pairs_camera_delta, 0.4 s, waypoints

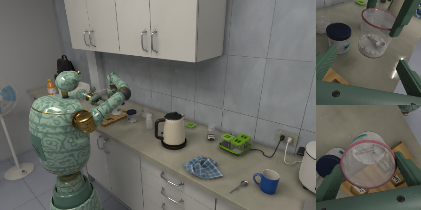R -337 -15 1695, 3 93 37, -92 17 -35, 85. L -439 -7 1740, 92 40 -5, -21 37 -90, 100. Base. Camera 818, -3 -93 -37

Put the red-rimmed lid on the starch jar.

R: position x=+5 y=+77 z=-1 rotation rx=-0.2 ry=-0.3 rz=+0.1 grip=-10 | L: position x=-25 y=-8 z=+22 rotation rx=-0.1 ry=+0.0 rz=-0.1 | base forward=+0 left=+0 turn_left=+0.0
